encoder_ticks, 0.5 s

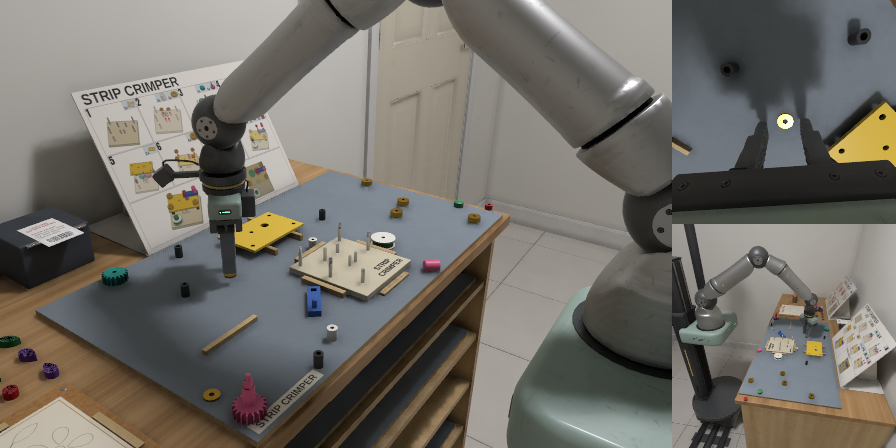R joints -3 47 10 86 -10 48 -28, 622 100 40, 0 0 -100, 71 -70 0, 36. Torso joints 496. Base. Camera 23 670 486, 51 -74 -43, -82 -57 1
2016,2582,2166,3032,1931,2589,1726,36,496,0,0,2048

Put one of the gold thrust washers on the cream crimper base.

2015,2593,2164,3031,1929,2579,1726,35,496,0,0,2048
